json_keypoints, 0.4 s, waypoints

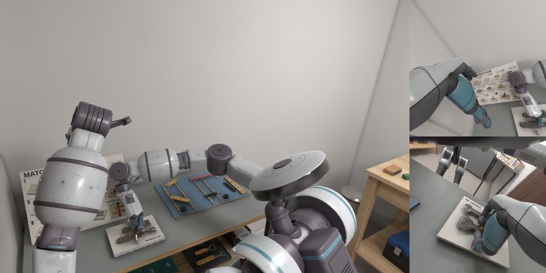R 699 221 31, 0 -3 -100, -96 29 -1, 13, tips 24 33 133, 26 79 135, 9 55 79. L 659 397 449, 24 -8 -97, -97 -4 -24, 119, tips 22 14 152, 30 -130 154, 6 -130 154. Base. Camera -164 690 884, 64 -65 -40, -70 -71 3
{"right": {"points": [699.6, 224.4, 151.1, 715.3, 215.9, 31.3, 683.3, 225.5, 31.1], "thumb": [23.7, 33.5, 133.4], "index": [26.0, 79.3, 135.5], "middle": [8.7, 55.2, 79.4]}, "left": {"points": [630.3, 406.7, 565.2, 591.9, 394.4, 432.6, 726.7, 399.5, 465.8], "thumb": [21.5, 13.7, 151.9], "index": [29.9, -129.6, 153.6], "middle": [5.8, -130.1, 154.5]}, "base": [0.0, 0.0, 0.000]}

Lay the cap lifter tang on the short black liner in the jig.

{"right": {"points": [699.6, 224.3, 159.2, 715.5, 215.7, 39.4, 683.0, 225.5, 39.1], "index": [25.4, 80.3, 135.5], "middle": [8.7, 54.7, 79.6]}, "left": {"points": [630.2, 406.8, 565.3, 591.8, 394.5, 432.6, 726.6, 399.6, 465.9]}, "base": [-0.1, -0.1, 0.000]}
